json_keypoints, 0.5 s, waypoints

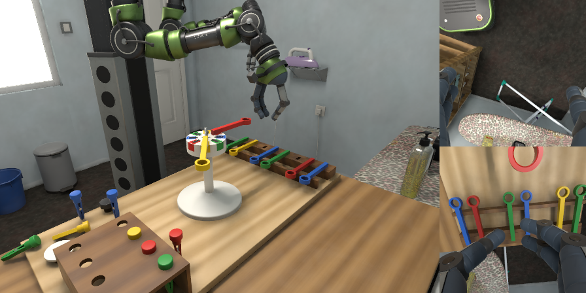R 506 -179 206, -1 2 -100, -91 42 2, 18, tips 0 -18 145, 12 17 147, -12 18 147. L 330 382 260, 0 0 -100, 17 99 0, 126, tips 0 75 145, 12 -74 147, -12 -74 147. Base. Camera 655 -944 449, -34 85 -41, 93 36 -3
{"right": {"points": [507.7, -181.7, 326.3, 523.5, -187.0, 205.9, 488.8, -171.0, 206.7], "thumb": [0.0, -17.9, 145.0], "index": [11.5, 17.3, 146.6], "middle": [-11.5, 17.5, 146.7]}, "left": {"points": [330.0, 382.7, 379.7, 342.5, 454.4, 259.5, 318.0, 310.4, 259.8], "thumb": [0.0, 75.2, 145.4], "index": [11.5, -74.1, 146.5], "middle": [-11.5, -74.1, 146.5]}, "base": [0.0, 0.0, 0.000]}

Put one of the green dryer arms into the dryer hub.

{"right": {"points": [527.4, -143.2, 211.3, 550.4, -140.3, 91.9, 514.7, -123.8, 91.9], "thumb": [0.0, -18.9, 146.0], "index": [11.5, 16.7, 146.6], "middle": [-11.5, 16.9, 146.7]}, "left": {"points": [329.2, 382.6, 379.8, 341.9, 454.4, 259.8, 317.4, 310.3, 259.9]}, "base": [-0.2, -0.1, 0.000]}
